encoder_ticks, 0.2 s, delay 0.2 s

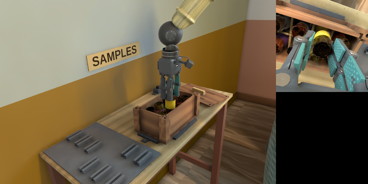R joints 158 9 22 124 -25 -40 34, 578 -98 157, 0 1 -100, -4 100 1, 38. Torso joints 505. Camera 125 539 507, 65 -65 -40, -73 -68 -6
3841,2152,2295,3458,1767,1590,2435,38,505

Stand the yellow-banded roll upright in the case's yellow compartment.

3805,2130,2279,3471,1757,1649,2442,35,505
